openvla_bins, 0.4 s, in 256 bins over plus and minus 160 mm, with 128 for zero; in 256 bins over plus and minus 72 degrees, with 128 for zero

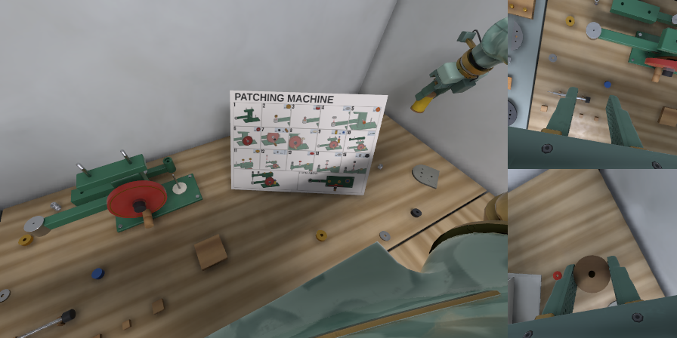R 527 -225 668, -8 24 97, 98 -15 12, 38. L -471 80 294, -9 45 89, 90 -35 27, 36. Base. Head -26 52. Camera 603, 0 -61 -79

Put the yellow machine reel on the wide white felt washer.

113 83 57 125 123 118 64 128 128 128 128 128 128 85 128 128 128 128 128
